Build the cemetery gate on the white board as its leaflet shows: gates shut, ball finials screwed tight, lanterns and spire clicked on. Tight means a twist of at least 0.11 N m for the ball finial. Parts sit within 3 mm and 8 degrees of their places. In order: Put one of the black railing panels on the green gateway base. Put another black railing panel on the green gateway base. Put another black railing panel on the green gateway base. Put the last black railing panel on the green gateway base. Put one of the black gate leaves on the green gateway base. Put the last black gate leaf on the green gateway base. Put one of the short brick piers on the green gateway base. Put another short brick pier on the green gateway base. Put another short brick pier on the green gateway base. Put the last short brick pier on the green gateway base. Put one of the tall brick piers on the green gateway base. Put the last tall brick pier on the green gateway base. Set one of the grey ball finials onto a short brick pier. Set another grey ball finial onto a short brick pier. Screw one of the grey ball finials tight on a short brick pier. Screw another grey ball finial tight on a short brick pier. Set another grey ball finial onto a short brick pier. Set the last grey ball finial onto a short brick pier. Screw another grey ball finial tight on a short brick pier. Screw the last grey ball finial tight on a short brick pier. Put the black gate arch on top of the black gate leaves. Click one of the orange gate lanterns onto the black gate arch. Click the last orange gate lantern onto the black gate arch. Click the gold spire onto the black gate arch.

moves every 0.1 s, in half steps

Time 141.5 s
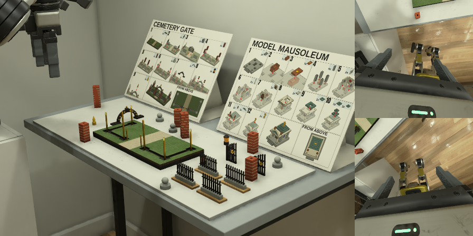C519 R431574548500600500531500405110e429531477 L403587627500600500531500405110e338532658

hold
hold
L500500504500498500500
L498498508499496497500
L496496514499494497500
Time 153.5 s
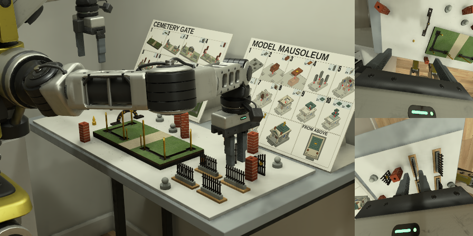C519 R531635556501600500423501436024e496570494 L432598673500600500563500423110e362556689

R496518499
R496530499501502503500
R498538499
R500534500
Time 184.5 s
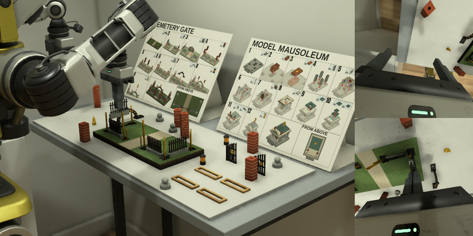C519 R452633654500600500436500577002e475555589 L403618701500600500563500423110e332573686

R500536500501500498500
R501518498
hold
hold
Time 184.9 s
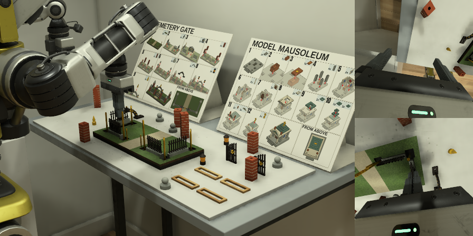C519 R452638654501600500437500577002e475557590 L402618701500600500563500423110e332573686

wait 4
R499504502
R497510501501500503500
R498512499
R501512498
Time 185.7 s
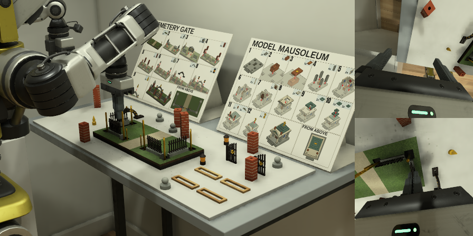C519 R452640654500600500437499577002e475558590 L402618701500600500563500423110e332573686

R500510500
R499510502
R500506500
hold
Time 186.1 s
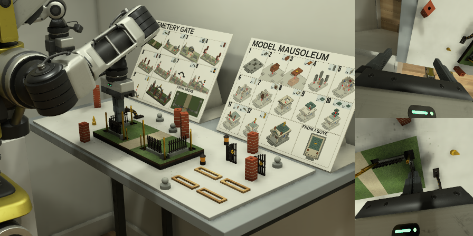C519 R452641654500600500436500577002e475559591 L402618701500600500563500423110e332573686

hold
R500500500500500500513
hold
hold
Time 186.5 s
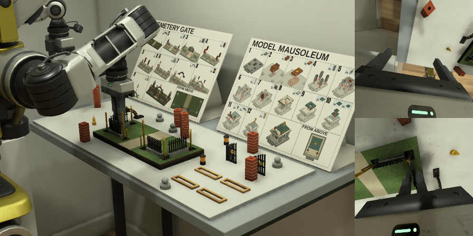C519 R452641654500600501436499577015e475559591 L402618701500600500563500423110e332573686

hold
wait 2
R500486500
R500472500
R502458497498502499500
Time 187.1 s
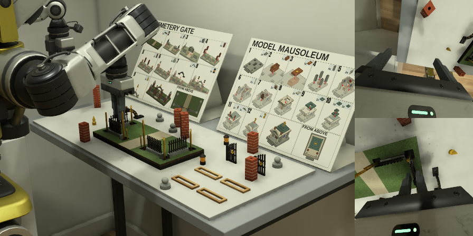C519 R452639654500600501437499577015e475558590 L402618701500600500563500423110e332573686

R511452491498504499500
R531458475500510500500
R551470457500518500500
R570482441500526500500
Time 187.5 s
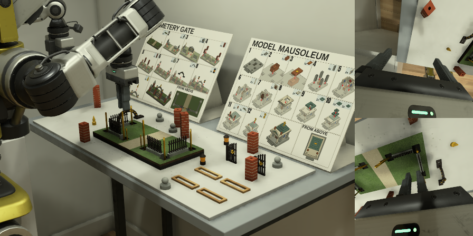C519 R458630649500600500443500582015e480551584 L402618701500600500563500423110e332573686

R579488431500532500500
R583494428500536500500
R582498430500538500500e539478430
R581500432497540501500e532482432
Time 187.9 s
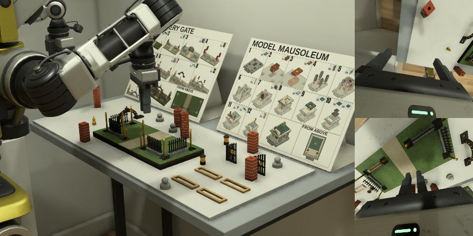C519 R476628634500600501466499594015e490546568 L403618701500600500563500423110e332573686

R581500432497542501500e528486432
R581500432500544500500e529494430
R578500432500544500500e535510424
R577498434500544500500e536526423
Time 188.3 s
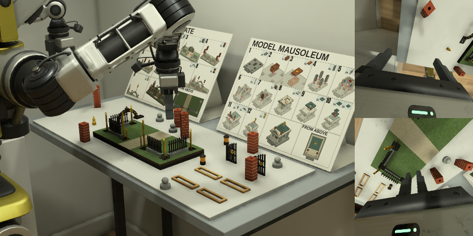C519 R493628619500600501498499600015e497545552 L402618701500600500563500423110e332573686

R578500432498544499500e533532423
R580500433498544499500e528534424
R580500433498544499500e519528430
R578500432500544500500e515532433
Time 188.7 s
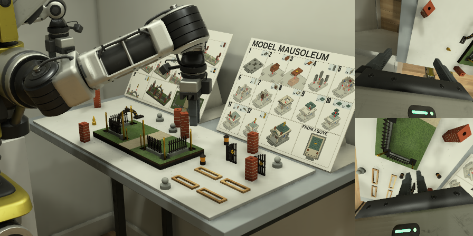C519 R510628604500600500530500595015e503552536 L402618701500600500563500423110e332573686

R578500432500542500500e510528436
R581500432498540499500e504522445
R581500432498540499500e503528449
R582502430500538500500
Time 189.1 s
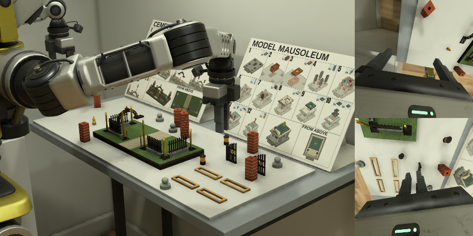C519 R527628590500600500558500581015e504558523 L402618701500600500563500423110e332573686

R583504428500536500500
R577508434498530499500
R565514445498524499500
R544518465500514500500
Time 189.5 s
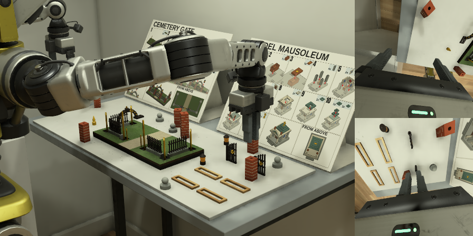C519 R544630576500600500575500566015e504563517 L402618701500600500563500423110e332573686

R524520483500506500500
R509514494
hold
hold
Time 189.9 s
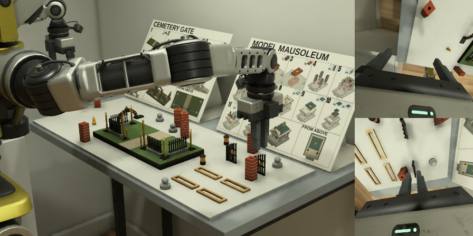C519 R547633573500600500577500564015e505564516 L402618701500600500563500423110e332573686

hold
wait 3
R500504500
R503512499
R503526499
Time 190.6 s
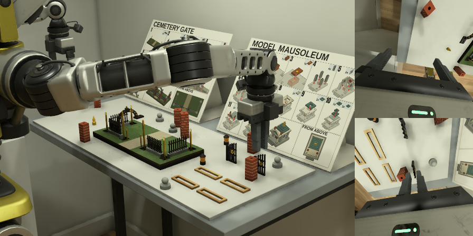C519 R547634573500600500577500564015e505564517 L402618701500600500563500423110e332573686

R500536500
R500540500
R500538500501502498500e504524498
R500528500e502522494
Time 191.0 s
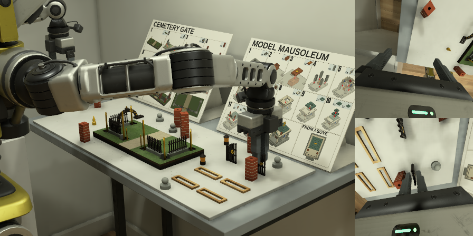C519 R547642573500600500577500563015e506568517 L402618701500600500563500423110e332572686

R500518500
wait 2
R500500500
hold
R500500500500500500485
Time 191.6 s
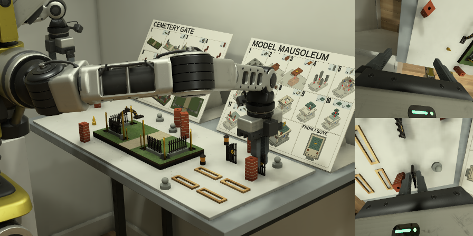C519 R547644573501600500578499563015e506570517 L402618701500600500563500423110e332573686

hold
hold
hold
hold
hold
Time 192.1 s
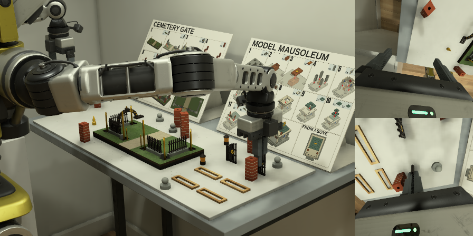C519 R547644573501600500578499563003e506570517 L402618701500600500563500423110e332573686

R500488500
R500470500
R496448502500498500500
R492432504500494500500
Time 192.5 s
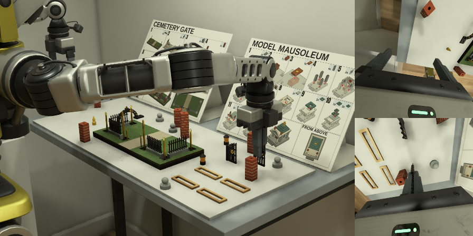C519 R546636574501600500577499564003e505568516 L403618701500600500563500423110e332573686

R483428510500486500500
R473434515499476502500
R459446521499464502500
R450454526500456500500
